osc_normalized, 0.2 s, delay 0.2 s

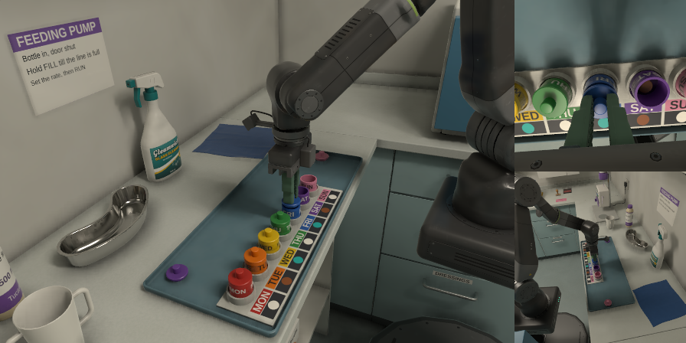R 400 266 949, 0 0 -100, 15 -99 0, 13. Camera 72 831 1371, 51 -71 -49, -83 -56 -5

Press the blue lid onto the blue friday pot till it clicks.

[-0.004, 0.001, -0.045, 0.000, 0.000, 0.000, 0.80]
